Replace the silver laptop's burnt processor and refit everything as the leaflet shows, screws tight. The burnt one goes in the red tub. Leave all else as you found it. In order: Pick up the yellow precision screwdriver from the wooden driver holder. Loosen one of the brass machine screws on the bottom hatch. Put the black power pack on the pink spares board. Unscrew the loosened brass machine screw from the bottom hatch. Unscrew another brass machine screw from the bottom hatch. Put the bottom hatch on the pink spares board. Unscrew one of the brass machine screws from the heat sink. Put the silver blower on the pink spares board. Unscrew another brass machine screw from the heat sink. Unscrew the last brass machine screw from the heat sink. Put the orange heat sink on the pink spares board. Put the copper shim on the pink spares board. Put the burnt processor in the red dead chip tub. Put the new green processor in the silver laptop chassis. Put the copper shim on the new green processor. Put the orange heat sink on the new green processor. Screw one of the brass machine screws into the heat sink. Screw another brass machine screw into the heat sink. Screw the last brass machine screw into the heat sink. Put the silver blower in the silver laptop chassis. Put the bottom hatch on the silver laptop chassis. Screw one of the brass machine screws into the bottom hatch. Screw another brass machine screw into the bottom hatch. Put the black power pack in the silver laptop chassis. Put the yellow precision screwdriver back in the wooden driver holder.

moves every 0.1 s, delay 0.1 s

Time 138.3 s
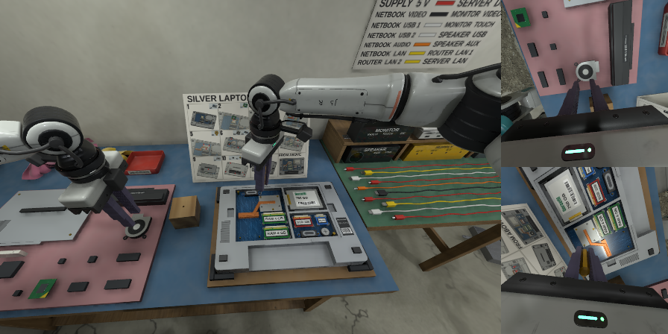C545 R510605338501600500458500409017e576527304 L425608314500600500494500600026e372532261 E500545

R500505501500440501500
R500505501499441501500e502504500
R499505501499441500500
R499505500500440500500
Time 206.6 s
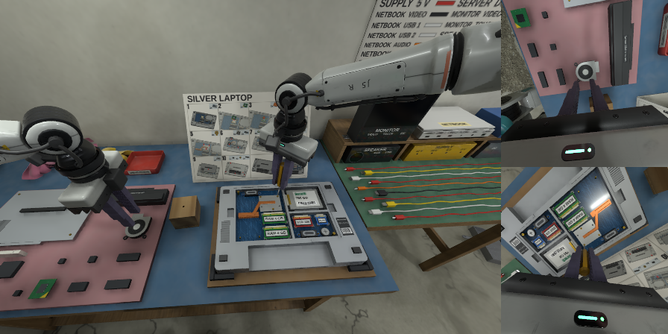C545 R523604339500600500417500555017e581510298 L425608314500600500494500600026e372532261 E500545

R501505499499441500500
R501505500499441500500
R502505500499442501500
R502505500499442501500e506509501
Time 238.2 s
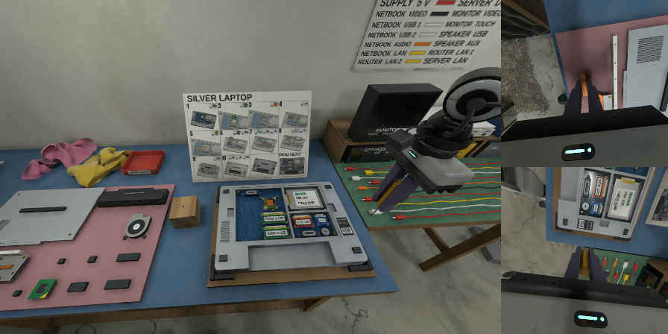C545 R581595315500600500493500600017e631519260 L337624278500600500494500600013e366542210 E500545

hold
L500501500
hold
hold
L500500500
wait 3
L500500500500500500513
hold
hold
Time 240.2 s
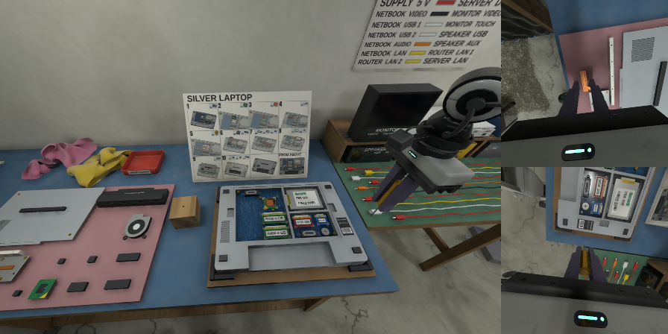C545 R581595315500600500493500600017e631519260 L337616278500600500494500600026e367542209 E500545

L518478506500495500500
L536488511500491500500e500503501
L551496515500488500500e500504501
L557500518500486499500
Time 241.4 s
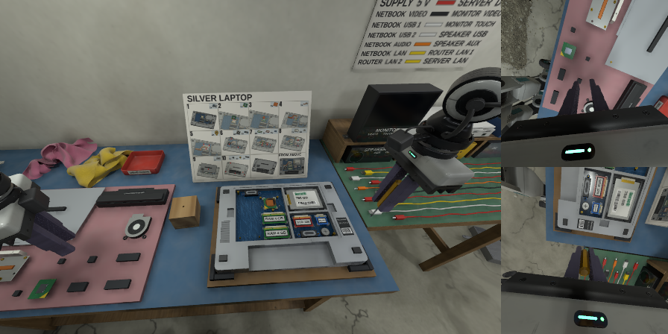C545 R581595315500600500493500600017e631519260 L400608297499600500443499582026e364538229 E500545

L558500518500485499500e510490552
L558500518500486499500e514488555
L558500518500486499500e520488556
L558500518500485499500
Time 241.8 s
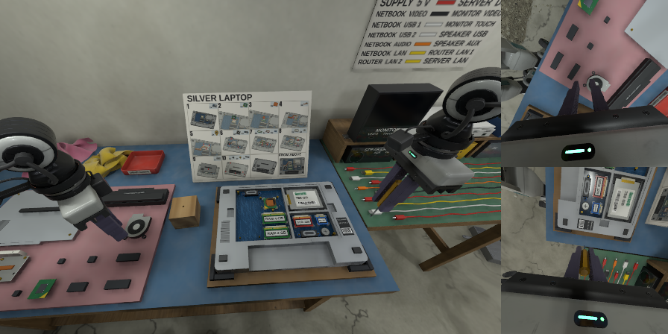C545 R581595315500600500493500600017e631519260 L425607305499600500427499568026e368533252 E500545

L558500518501485499500
L559500518501485499500
L559500518500485499500
L558500518500485499500
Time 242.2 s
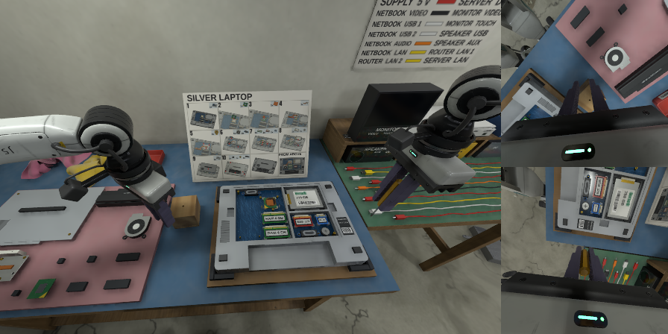C545 R581594315500600500493500600017e631519260 L448607312499600500415499552026e382530277 E500545

L558500518501485499500e547495538
L558499519501485499500
L558499519501486499500
L558500518501486499500
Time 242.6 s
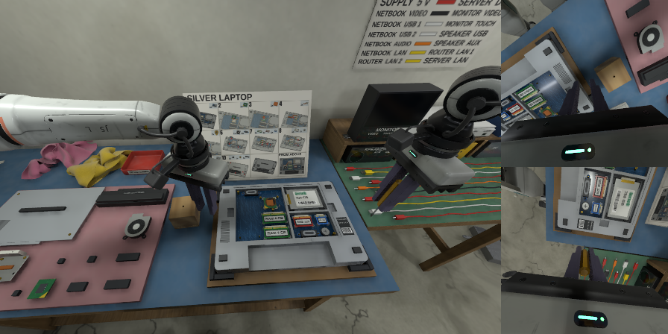C545 R581595315500600500493500600017e631519260 L476607321499600500404500529026e404529295 E500545

L557500518501485499500
L558500519501485499500
L556500519501486499500
L549500517501488500500
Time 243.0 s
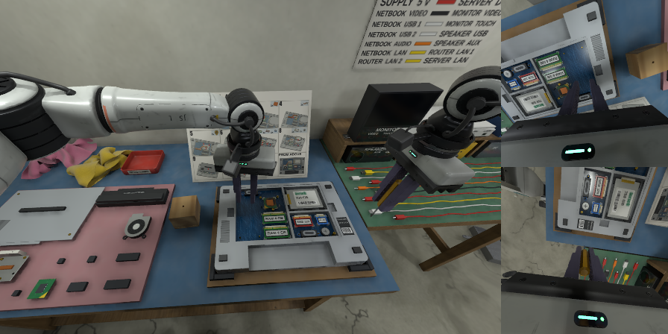C545 R581595315500600500493500600017e631519260 L502608328500600499400500507026e428530304 E500545

L538502513501490500500
L524508509501494499500
L511510506501497499500
L502507503
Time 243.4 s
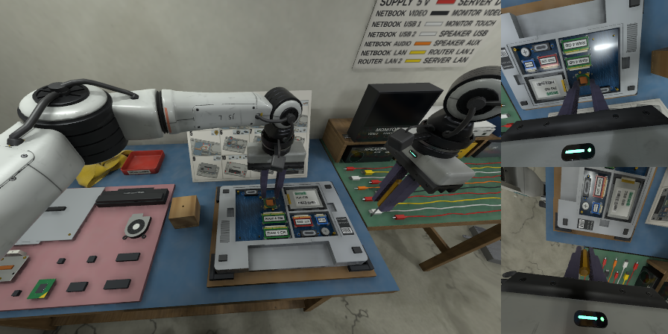C545 R581595315500600500493500600017e631519260 L517610333500600499400500495026e447533305 E500545

hold
hold
hold
hold
hold
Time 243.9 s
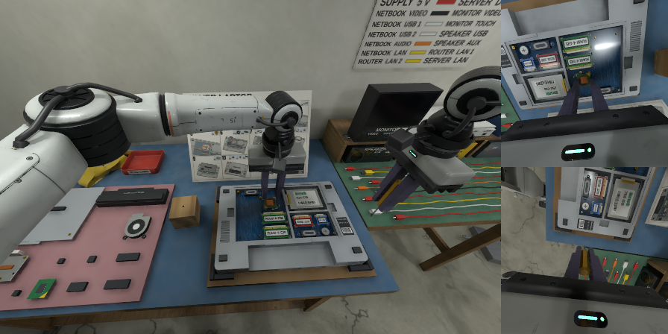C545 R581595315500600500493500600017e631519260 L517611333500600500400500494026e448534305 E500545

hold
L500509500
L501517500
L501519500
L500515500
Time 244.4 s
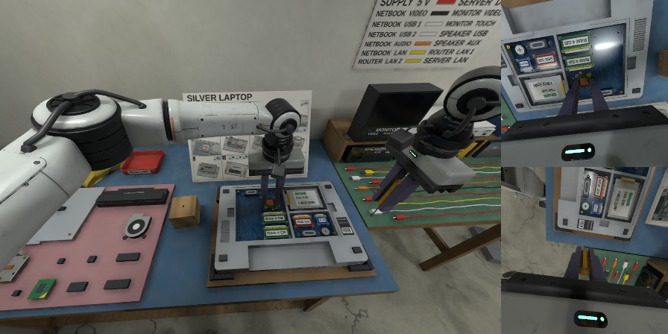C545 R581595315500600500493500600017e631519260 L517615333500600500400500494026e448536305 E500545

L500511500
L500508500
L500505500
hold
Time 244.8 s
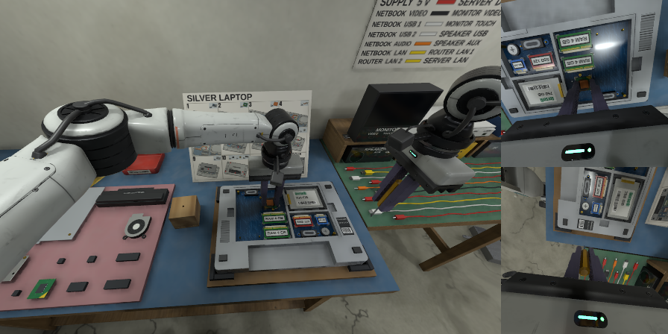C545 R581595315500600500493500600017e631519260 L517620333500600500400500494026e449538305 E500545

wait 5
L500500500
L500500500500500500490
hold
hold
hold
hold
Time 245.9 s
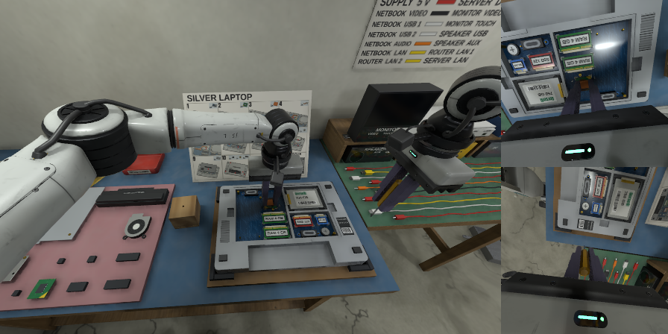C545 R581595315500600500493500600017e631519260 L517620333500600500400500494019e449538305 E500545

hold
L500499500500500500495
L500497500
L500495500
L500494500
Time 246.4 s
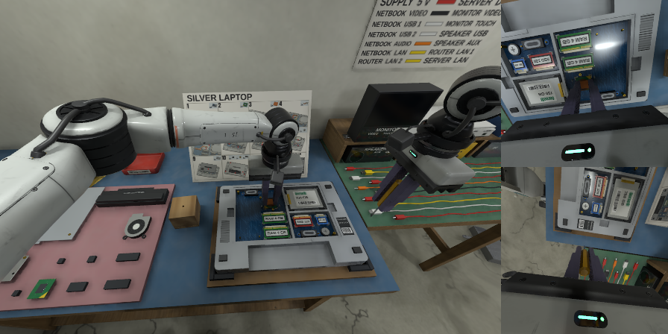C545 R581595315500600500493500600017e631519260 L517619333500600500400500494019e449538305 E500545

L500494500
L500494500
L500494500
hold
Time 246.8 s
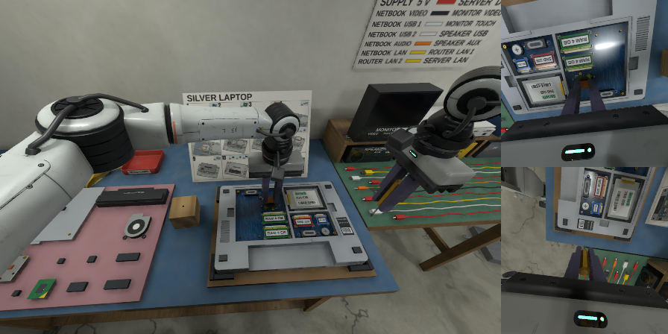C545 R581595315500600500493500600017e631519260 L517616333500600500400500494019e448537305 E500545

hold
hold
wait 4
L500490500
L499482500
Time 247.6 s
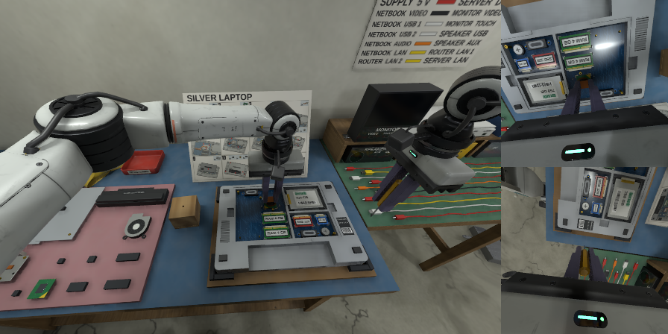C545 R581595315500600500493500600017e631519260 L517616333500600500400500494019e448536305 E500545

L496481499
L489486496
L474492492
L459497488
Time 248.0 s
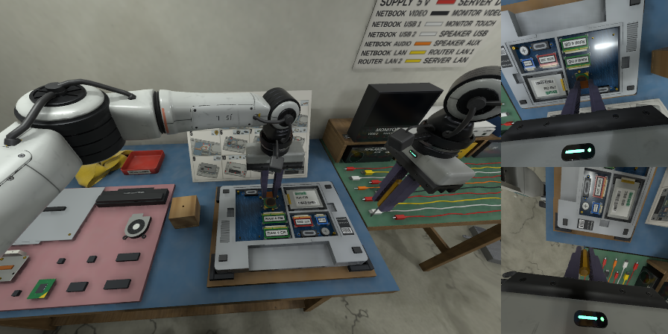C545 R581595315500600500493500600017e631519260 L515609333500600501400500494019e445532305 E500545

L447499485
L442500482e442492489
L440501481
L440500482
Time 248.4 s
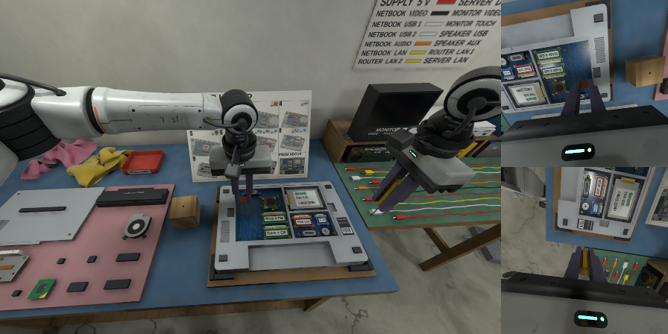C545 R581595315500600500493500600017e631519260 L494608326501600501400501494019e423530302 E500545

L440501482
L440501482
L439501481
L439500482
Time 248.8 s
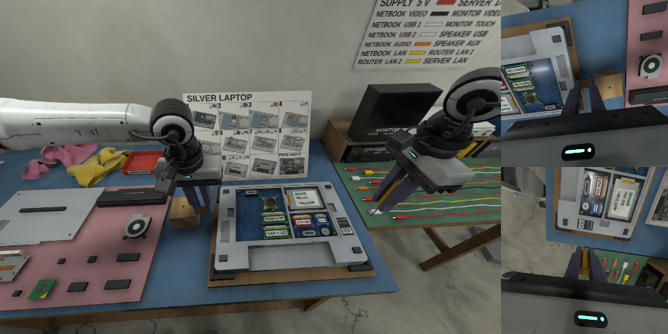C545 R581595315500600500493500600017e631519260 L468608318501600501400501494019e398529291 E500545

L440500482
L440500482e459503450
L440501482e465503447
L440501482e470507445
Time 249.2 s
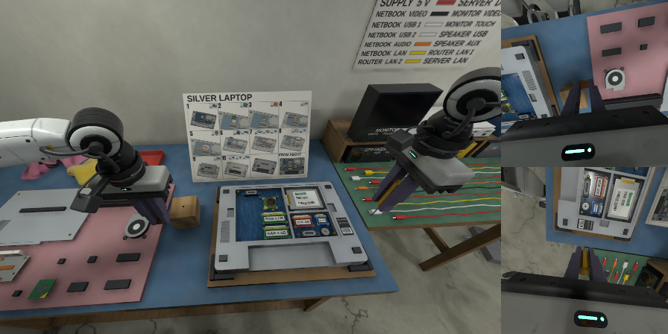C545 R581595315500600500493500600017e631519260 L441608311501600501400501494019e378531271 E500545

L440500482e476509444
L440500482
L441501482
L441500482
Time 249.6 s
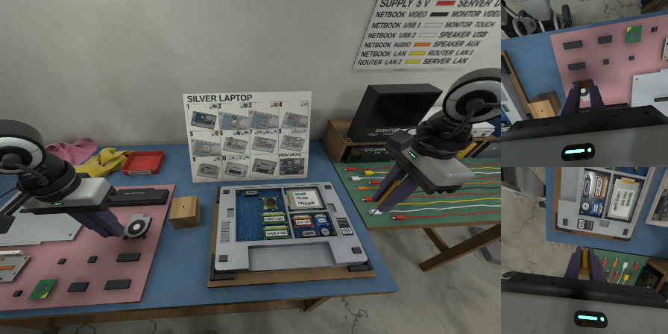C545 R581595315500600500493500600017e631519260 L415608303501600500400501494019e366535245 E500545

L443500483
L449501484
L461503488
L473507492
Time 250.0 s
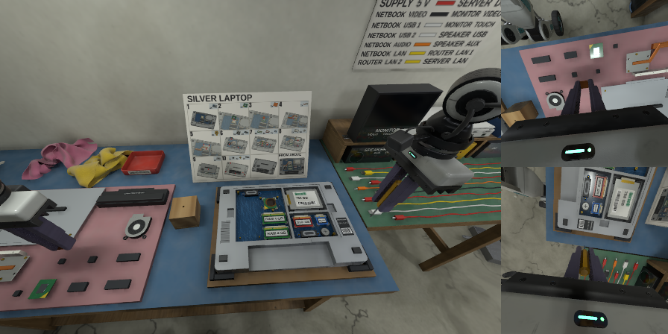C545 R581595315500600500493500600017e631519260 L391608295501600500400501494019e364539224 E500545

L485512496e502505494
L493516498
L498518501
L499518500
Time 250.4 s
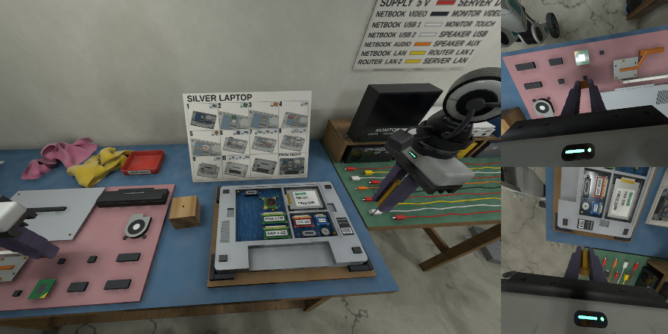C545 R581595315500600500493500600017e631519260 L383612293500600500400500494019e365540220 E500545

L500512500
hold
hold
hold
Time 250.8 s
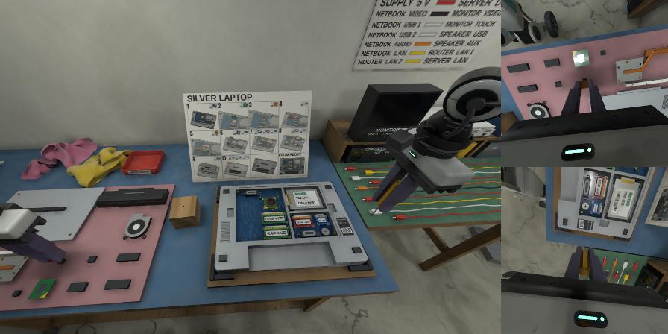C545 R581595315500600500493500600017e631519260 L383618293500600500400500494019e365540221 E500545

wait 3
L499504500
L499509500
L499509500
L500507500
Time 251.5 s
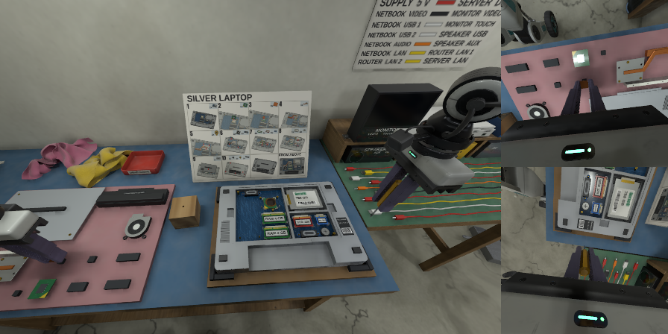C545 R581595315500600500493500600017e631519260 L383620293500600500400500494019e365540221 E500545

L500505500
L500505500
L500505500
L500504500
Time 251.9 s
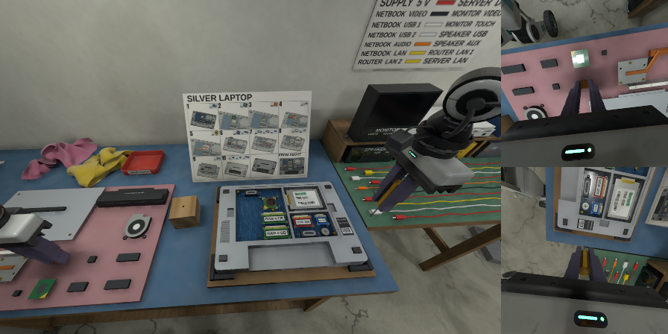C545 R581595315500600500493500600017e631519260 L383623293500600500400500494019e364540221 E500545

hold
hold
R490500511500496500500 L500501500500500500510
R480500522500491500500 L500500500500500500507
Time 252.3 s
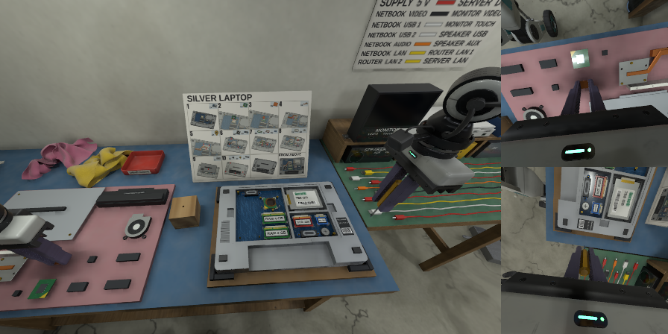C545 R581595315500600500493500600017e631519260 L383624293500600500400500494019e364540222 E500545

R471500532500489500500 L500495500
R465499539501489500500 L500487500
R463500541501489500500 L500476500
R462500542501488500500 L501470500500500500517
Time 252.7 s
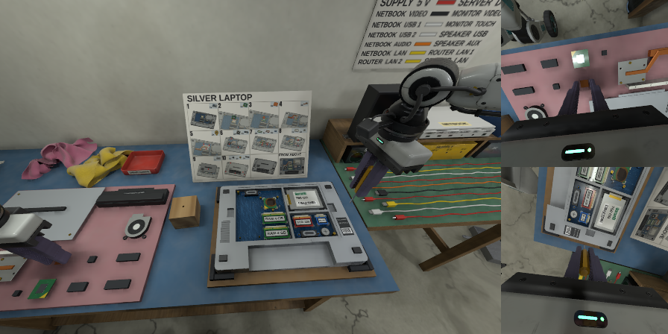C545 R569595328500600499478501598017e620515275 L383621293500600500400500494026e365540221 E500545

R464500539501488501500 L508471502
R468500535501489501500 L517477505
R475501528501489501500 L535487511
R483504521501489500500e478501513 L551495516
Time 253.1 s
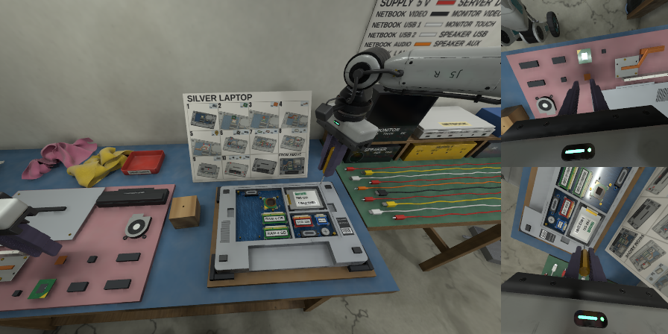C545 R554595345500600499462501592017e603515290 L386609294500600501400500494026e365539221 E500545

R492510512501489500500 L559499518
R497513505501490500500 L561500518
R500509501501493500500 L561500518e512488556
L561500518e517486558
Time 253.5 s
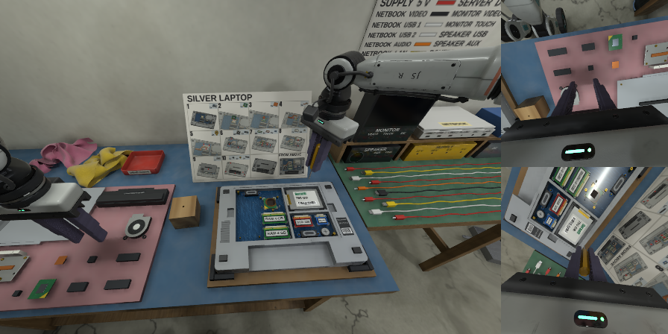C545 R549599351500600500447501585017e596517295 L410608301499600500400499494043e365536241 E500545

L560500518e523488558
L560501518e529491557
R500500500 L560500518e534493554
L560499518e540493551
